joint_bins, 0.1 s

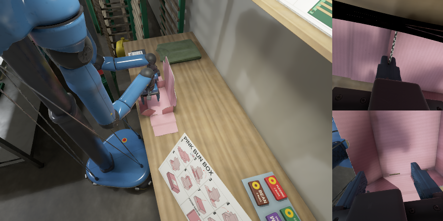R joints -36 -5 103 1 -97 -44, 344 -18 94, 1 2 -100, 99 -16 0, 86. L joints -11 -1 90 0 -85 2, 438 145 49, 7 -1 -100, -16 -99 0, 3. Torso joints 830. Base. Camera 148 -725 970, 23 54 -81, 91 -41 -1

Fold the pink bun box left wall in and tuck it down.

134 120 137 127 127 122 234 128 128 128 128 128 128 11 128 128 128 128
